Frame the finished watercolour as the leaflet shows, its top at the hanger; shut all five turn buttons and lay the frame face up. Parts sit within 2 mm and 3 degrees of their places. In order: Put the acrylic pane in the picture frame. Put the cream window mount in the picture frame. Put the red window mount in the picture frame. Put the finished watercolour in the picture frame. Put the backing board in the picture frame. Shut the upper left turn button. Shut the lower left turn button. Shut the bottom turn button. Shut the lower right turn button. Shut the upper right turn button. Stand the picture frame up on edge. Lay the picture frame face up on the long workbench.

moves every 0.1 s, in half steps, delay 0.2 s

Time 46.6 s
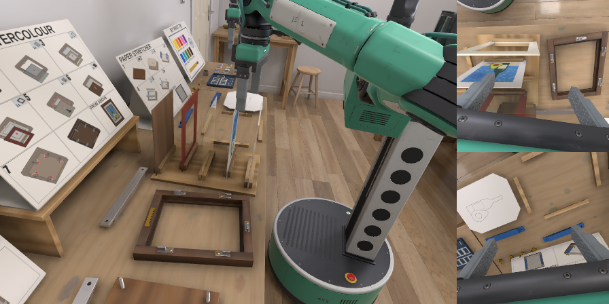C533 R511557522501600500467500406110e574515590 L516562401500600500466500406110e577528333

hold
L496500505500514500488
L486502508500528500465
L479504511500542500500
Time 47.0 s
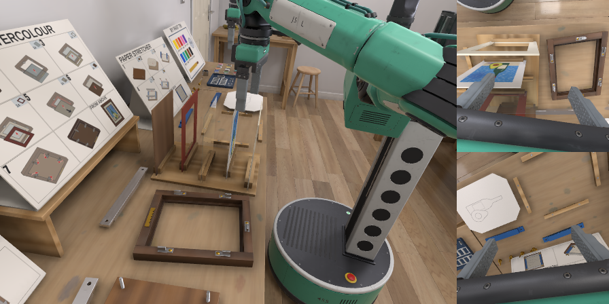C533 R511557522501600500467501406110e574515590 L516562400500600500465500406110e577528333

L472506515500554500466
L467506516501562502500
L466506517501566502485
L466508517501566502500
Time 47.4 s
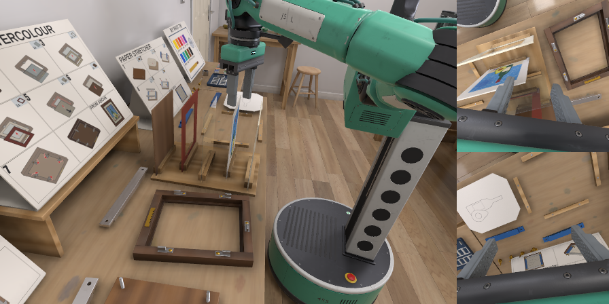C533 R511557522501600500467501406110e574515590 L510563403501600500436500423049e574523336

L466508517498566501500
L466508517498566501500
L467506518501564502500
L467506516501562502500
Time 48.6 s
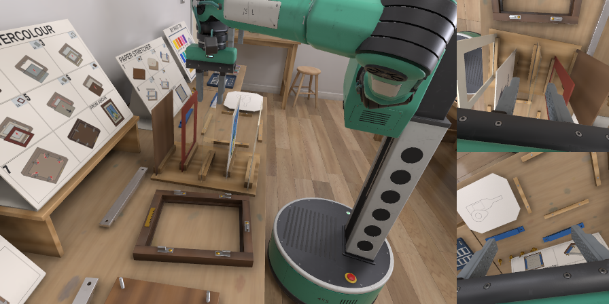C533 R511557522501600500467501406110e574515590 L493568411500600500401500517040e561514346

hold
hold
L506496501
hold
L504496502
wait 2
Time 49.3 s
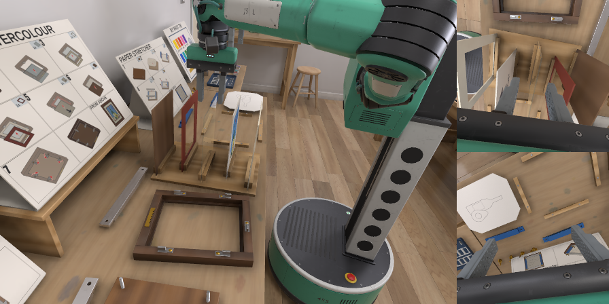C533 R511557522501600500467501406110e574515590 L493567411500600500401500517040e561514346

L500510523
L499524543
L498534553497502499500
L499536548
L501538532
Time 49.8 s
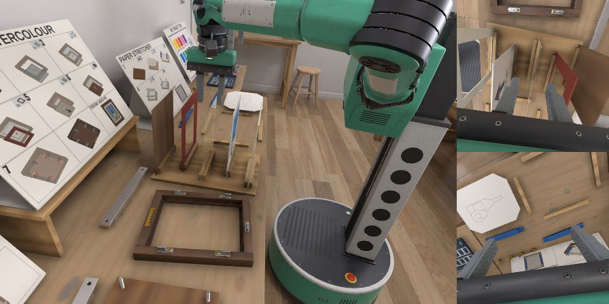C533 R511557522501600500467501406110e574515590 L493571416500600500401500517040e559512349

L502538515501500502500
L503526505
L502510503
hold
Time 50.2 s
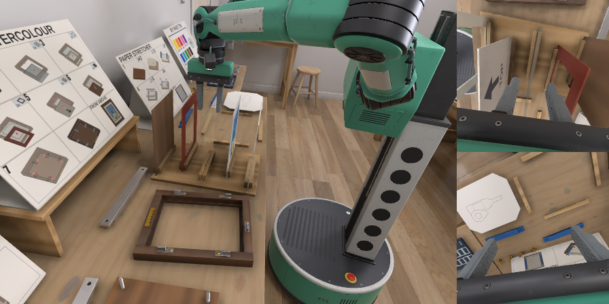C533 R511557522501600500467501406110e574515590 L492580422500600499402500517040e554510353

L503498501
L503498501500500500460
hold
hold
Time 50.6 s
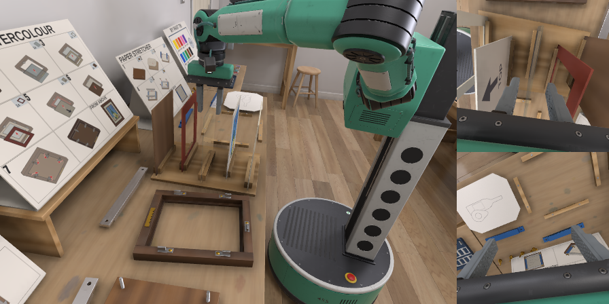C533 R511557522501600500467500406110e574515590 L492580422500600499402500517040e554511353

hold
hold
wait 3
L503474501
L503452501500498500500
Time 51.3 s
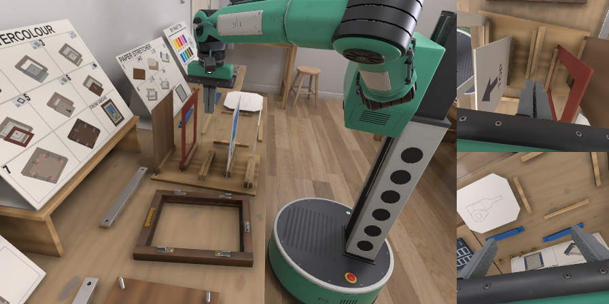C533 R511557522501600500467501406110e574515590 L492580422500600500402500517002e554511354

L504446500499484503500
L506452494500466504500e511490498
L512462481500448504500
L518470468499434506500
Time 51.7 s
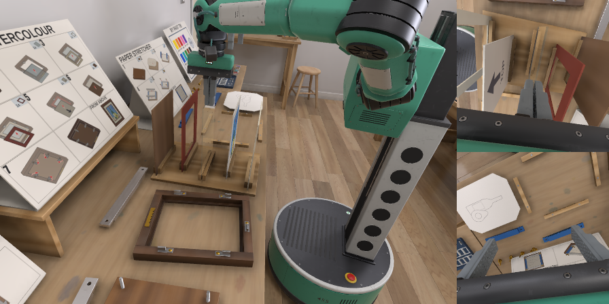C533 R511557522501600500467501406110e574515590 L492573422500600500401500513002e555508354

L522478456497428507500
L524480447497426507500
L527486441497426507500
L529490437496426505500
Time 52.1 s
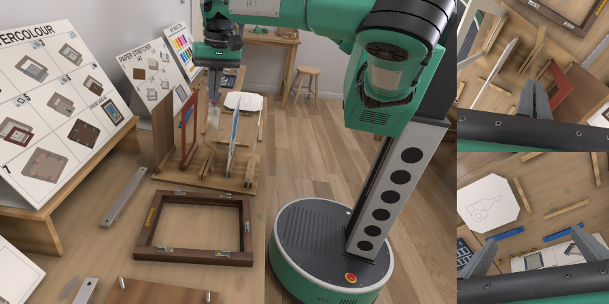C533 R511557522501600500467500406110e574515590 L496567414495600497408495461002e564509347

L527492434495426503500
L526494432495426503500
L523498431492426503500
L522498432492426503500
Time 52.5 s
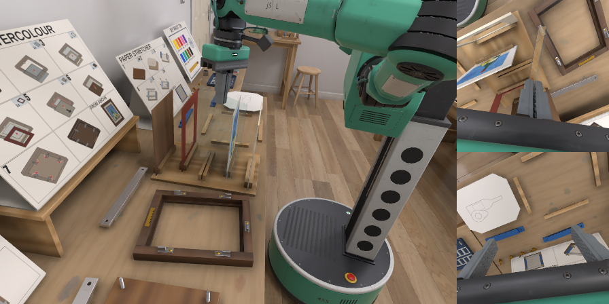C533 R511557522501600500467500406110e574515590 L501565400494600492442490419002e573514340

L518500435491426501500
L518502437493426500500
L511502439493426500500
L506504442492426498500
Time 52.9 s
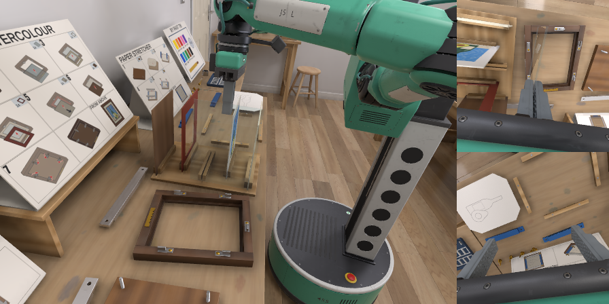C533 R511557522501600500467500406110e574515590 L504565387498599486486486402002e578516337

L502506447491426496500
L498506454492426498500
L489508460493426497500
L482508467493426497500
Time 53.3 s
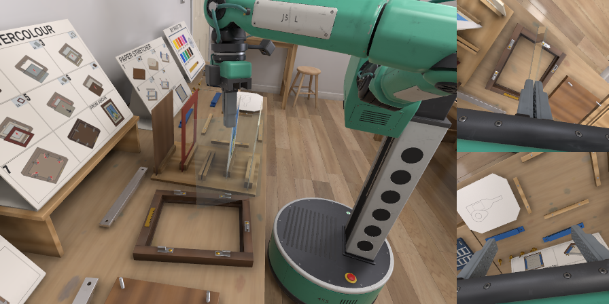C533 R511557522501600500467500406110e574515590 L505567375509598483539481410002e580514337

L478510476495434496500
L477508486496444498500
L481504493496458498500
L486502497497472499500
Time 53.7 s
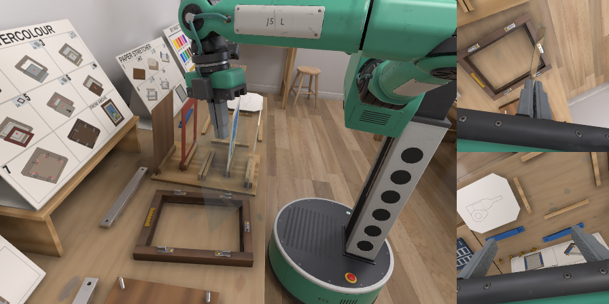C533 R511557522501600500467501406110e574515590 L501569367520597487579476444002e576511340

hold
L500498500500496500500
hold
L504496502
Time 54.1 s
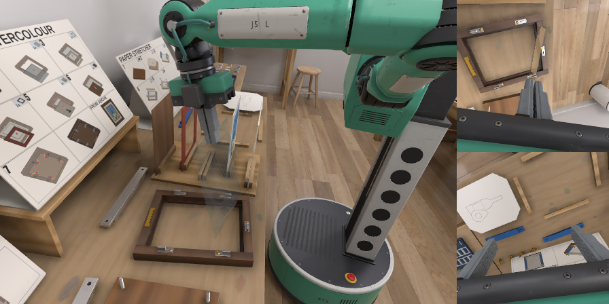C533 R511557522501600500467501406110e574515590 L497571366524597490589474463002e572509343

hold
hold
L506512501500498500500
L506530501500496500500
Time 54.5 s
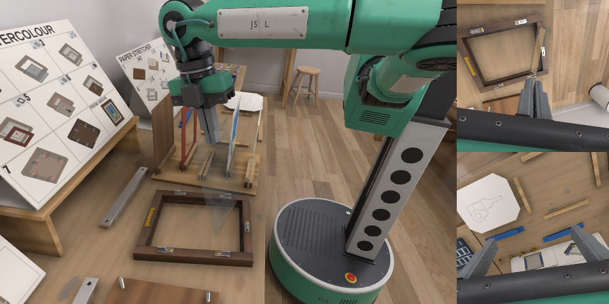C533 R511557522501600500467501406110e574515590 L497570366524597490589474463002e572509343

L507538503500496500500
L508536502500496500500
L510530501500492500500
L511524498500488500500
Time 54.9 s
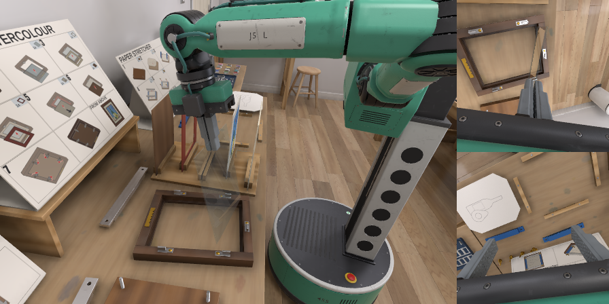C533 R511557522501600500467501406110e574515590 L497576366525597491590474465002e572511342

L514512496500484500500
L516502492500478500500
L520496490500476500500
L520496490500476500500
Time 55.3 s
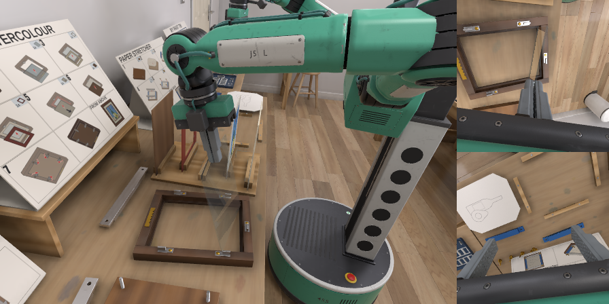C533 R511557522501600500467501406110e574515590 L499582366525597494593474475002e574514340

L521496492498474501500
L521496492500476500500
L518498496500486500500
L513500499500496500540
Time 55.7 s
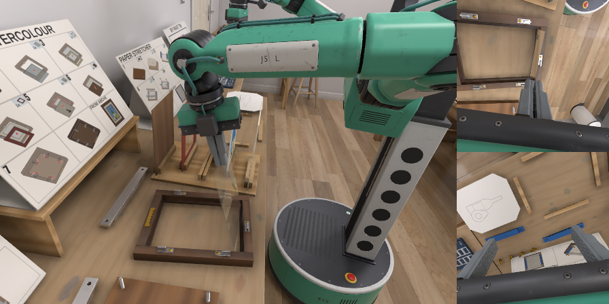C533 R511557522501600500467500406110e574515590 L502582363526597498596474491002e577514338

L510500501500500500540
L506500501500500500540
L503498501500500500535
hold
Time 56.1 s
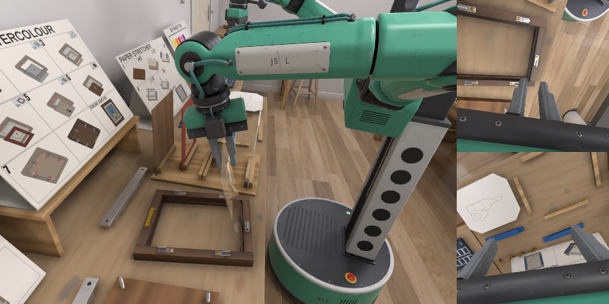C533 R511557522501600500467500406110e574515590 L505582363526597500597474497029e579514337

hold
L500498500
L479508501e470504509
L457522503498500501500e448510516
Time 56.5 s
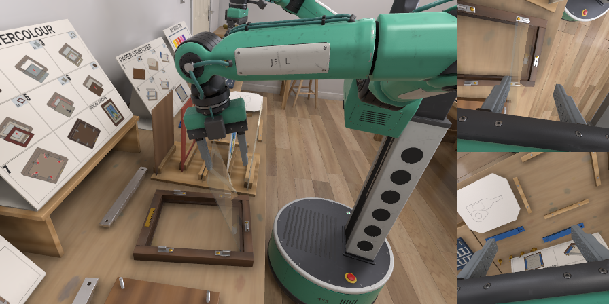C533 R511557522501600500467501406110e574515590 L505582363526597500597474497064e579514337

L441538504e434516522
L434548501e425518528
L433558499e422516534
L439564500
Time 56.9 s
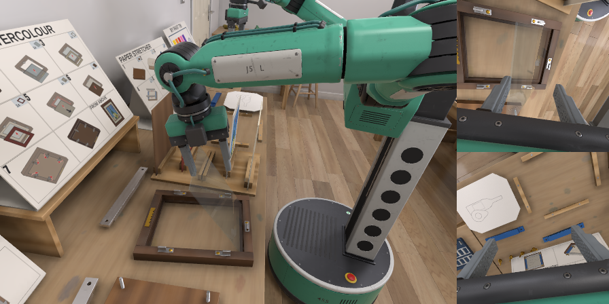C533 R511557522501600500467501406110e574515590 L494588363526597499596474497064e571516340

L447570502
L456570501
L465568501
L474560500
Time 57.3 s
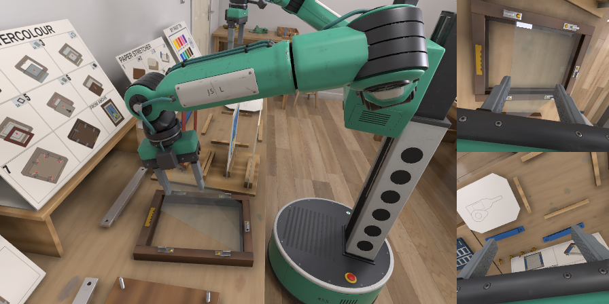C533 R511557522501600500467501406110e574515590 L481603363526596500596474497064e556519347

L484550501
L489542502
L491528501498500501500
L493516500
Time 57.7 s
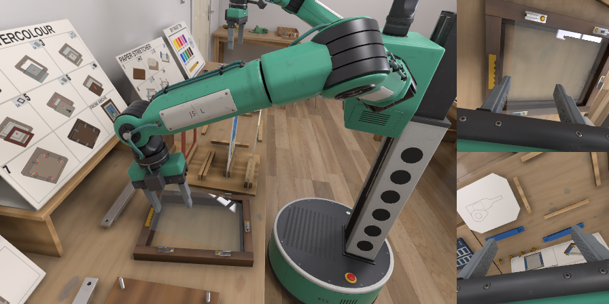C533 R511557522501600500467501406110e574515590 L475616364526597500596474497064e547524352

L493508500
L492504503
L492500503
L491498501
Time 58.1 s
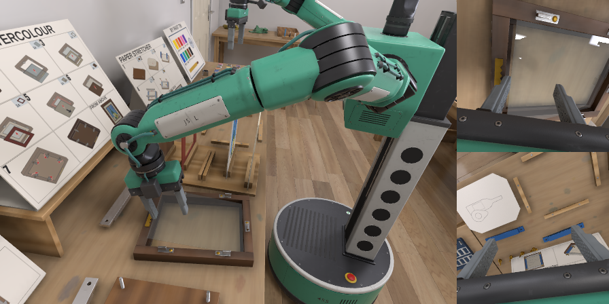C533 R511557522501600500467501406110e574515590 L473620363526597499596474497064e543526354

hold
hold
hold
hold
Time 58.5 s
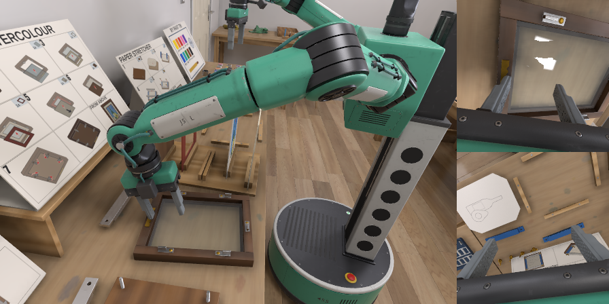C533 R511557522501600500467500406110e574515590 L471620364526597499597474497064e542527356

hold
L503470501
L503442501500502500497
L504426502501518502500
L506428501501536502497
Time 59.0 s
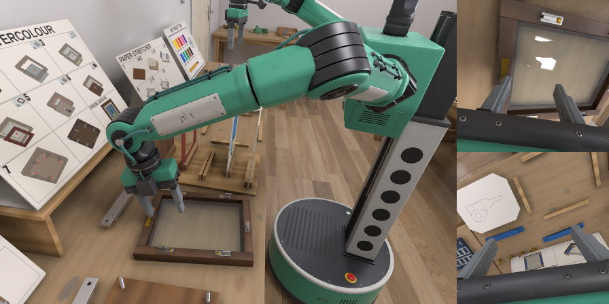C533 R511557522501600500467501406110e574515590 L471616363526597499597474497064e542526356

L508434505500552504500
L510444508500564504496
L516448514502568503500
L521446518504568502496
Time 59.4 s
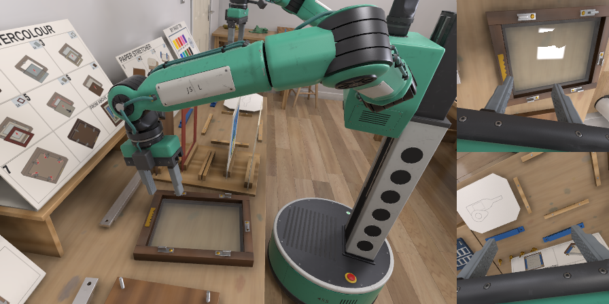C533 R511557522501600500467500406110e574515590 L472601364521597491590478462053e549520352

L525446522505570504500
L527448525505570504496
L532448529504570502500e536494478
L536450532504570502497
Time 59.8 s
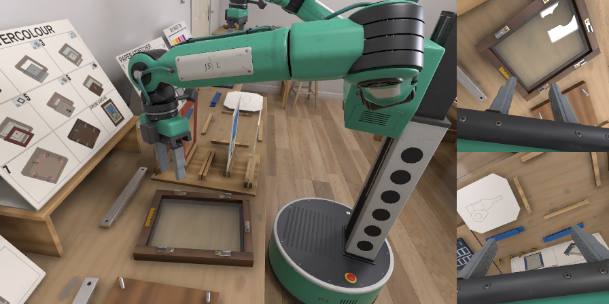C533 R511557522501600500467500406110e574515590 L476592367512598486565481426045e556518348

L539452537506570501500
L542456537506568499500
L546456540506570499500
L547460541506570499500
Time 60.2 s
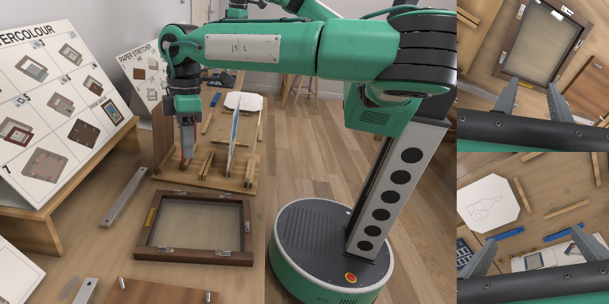C533 R511557522501600500467500406110e574515590 L484581374503599485519485403042e565519342

L551462544506568499500
L552464546506568499497
L554468544505568497500
L556472545504570495500
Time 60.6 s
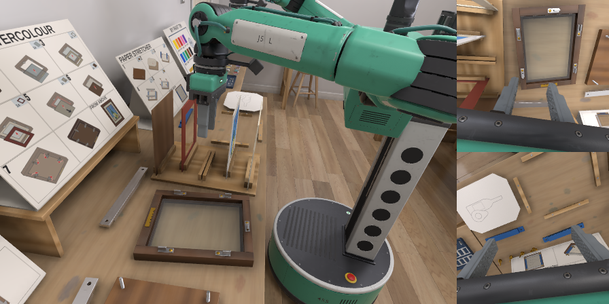C533 R511557522501600500467500406110e574515590 L494573383496599489468489406041e572525336

L557476547504570495500
L559478546504570495500
L560482543504568495500
L559488541504568495500
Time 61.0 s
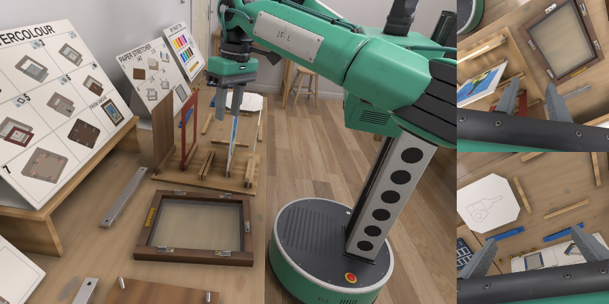C533 R511557522501600500467500406110e574515590 L505568392495600495425492434039e575532333

L558494540503570493500
L559498539502568492500
L552500534501560494500
L543502527502552496500
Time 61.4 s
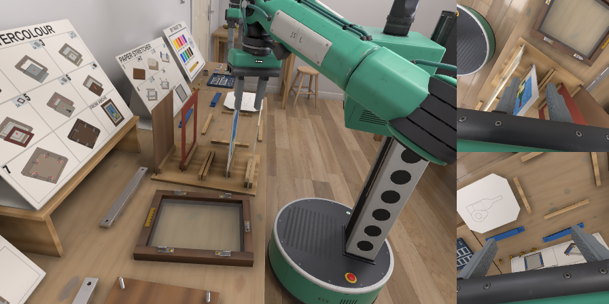C533 R511557522501600500467501406110e574515590 L517566400497600499402497479039e575537331

L532504518501538497500
L524504511501526497500
L513500506499512498500
hold
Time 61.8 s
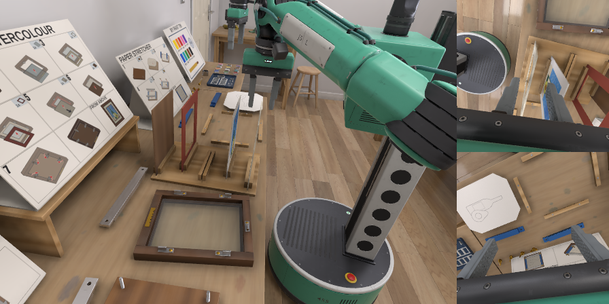C533 R511557522501600500467501406110e574515590 L525567405499600500401499514039e575539331

hold
hold
L501512521
L501526539e493450511
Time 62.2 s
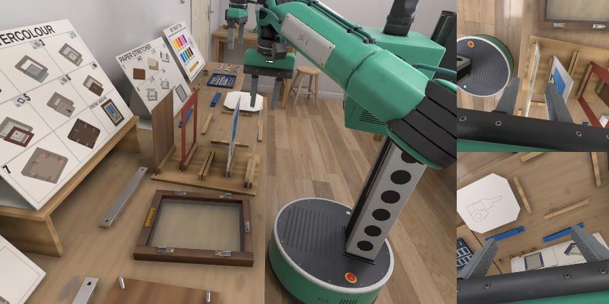C533 R511557522501600500467500406110e574515590 L526567406500600499401500517039e575539331

L502536546502500499500e487450517
L503540543e486456518
L502540529e487474513
L502536515
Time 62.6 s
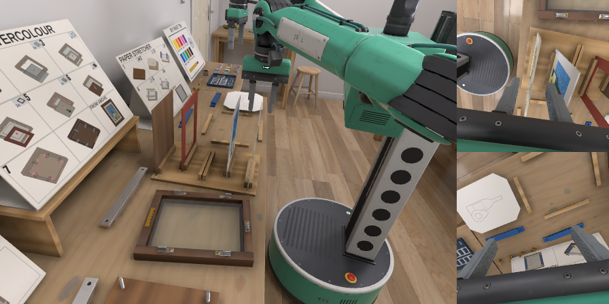C533 R511557522501600500467500406110e574515590 L526574413501600500401501517039e574531333

L503524505
L503512501
L503502501
hold
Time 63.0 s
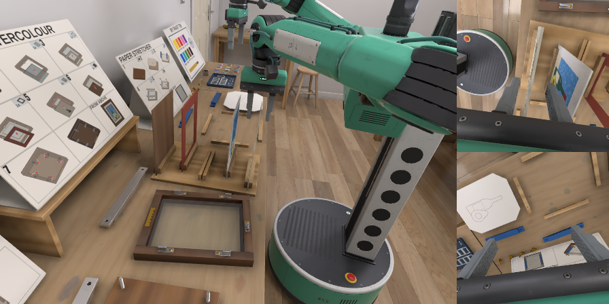C533 R511557522501600500467501406110e574515590 L526581416501600500401501517039e572528335

L503498501500498500461
L503498501
hold
hold
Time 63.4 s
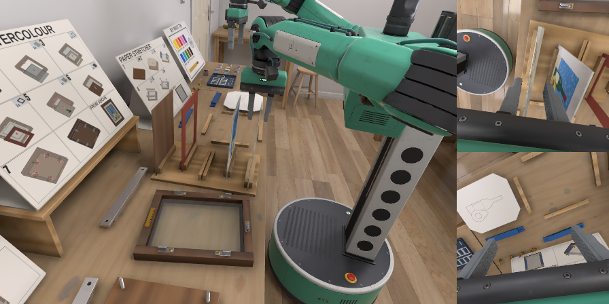C533 R511557522501600500467500406110e574515590 L526581416501600500401501516021e572529335

hold
hold
L503474501
L503450501500498500500
L506438499499484503500
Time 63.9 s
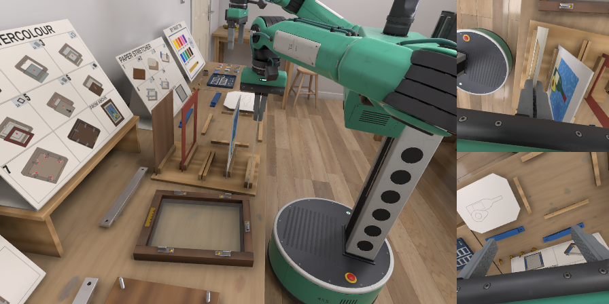C533 R511557522501600500467501406110e574515590 L526581416501600500401500516002e572529335

L510436494500466504500
L517440482499446506500
L521446470499434506500
L524458459499428506500
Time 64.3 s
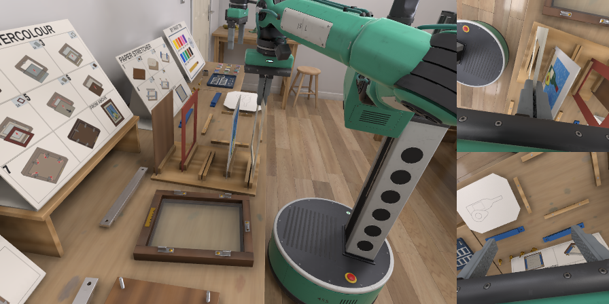C533 R511557522501600500467500406110e574515590 L527568415498600501400498499002e574524335

L526468451498426504500e516550481
L523478450496430505500e506562482
L519486448493434504500e494570487
L515492453495442503500e497556492
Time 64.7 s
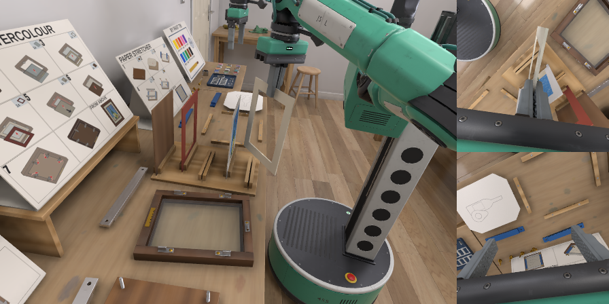C533 R511557522501600500467500406110e574515590 L532560405494600498415494448002e580531331

L511498458495450503500e528506492
L510500459494454501500e569444490
L509500454494450501500e589412496
L502504447495438503500e599390512
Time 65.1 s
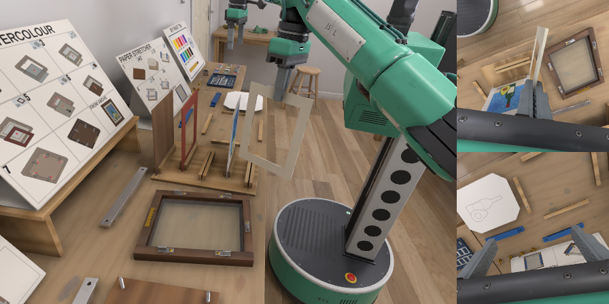C533 R510557522501600500467501406110e574515590 L533559395494600492443490419002e582541328

L492508441495430503500e586388524
L483512442492428503500e546420525
L474516443491426501500
L465520447493424500500
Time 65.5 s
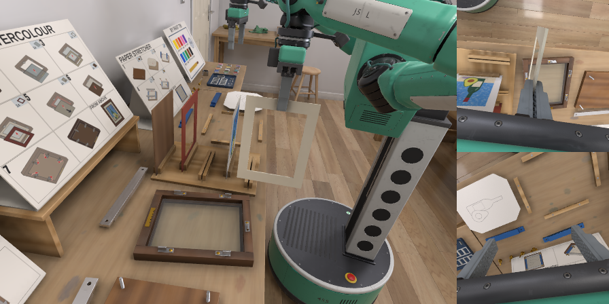C533 R511557522501600500467500406110e574515590 L533560384498599486486486402002e602520330

L455522455493426500500
L447524460492428498500
L437524466492426498500
L422526473493426497500
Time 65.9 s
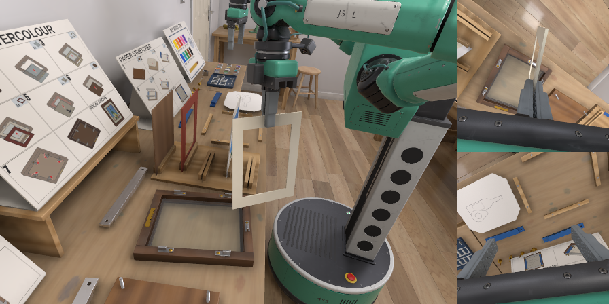C533 R511557522501600500467501406110e573516590 L524565373508598482539481410002e600511334

L416528479495430496500e408492526
L421524486496438498500
L433518495497452499500
L450510498497466499500
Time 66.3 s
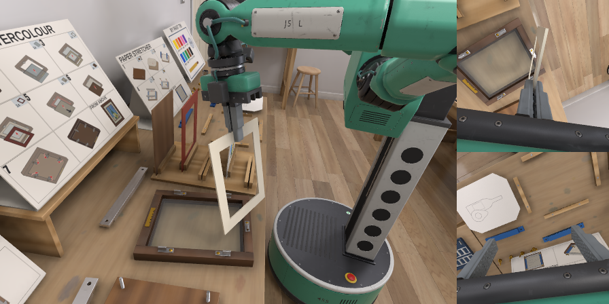C533 R511557522501600500467501406110e573515590 L504571367522597487581475448002e579508340

L468504501498478501500
L488500503
hold
hold
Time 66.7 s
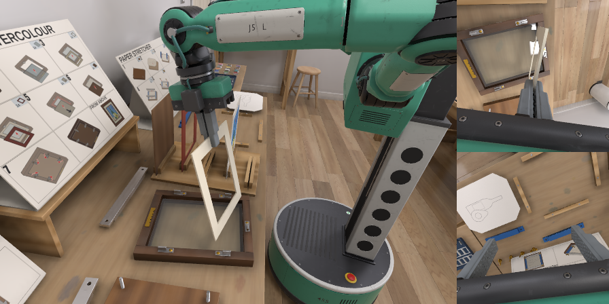C533 R511557522501600500467500406110e574515590 L496573367524596489589474464002e571508344

L504514500500496500500
L507530500500492500500
L511536498500490500500
L512528497500490500500
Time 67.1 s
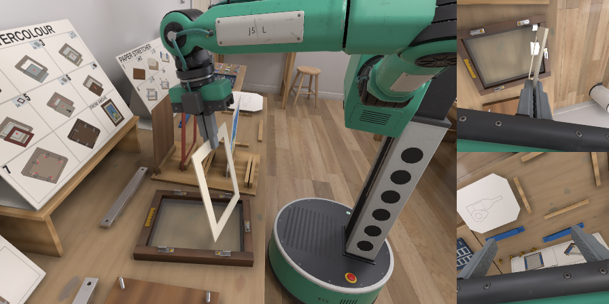C533 R511557522501600500467500406110e574515590 L496576367524597490590474465002e571508344

L516516495500484500500
L518504491500478500500
L520498490500474500500
L520496490500474500500
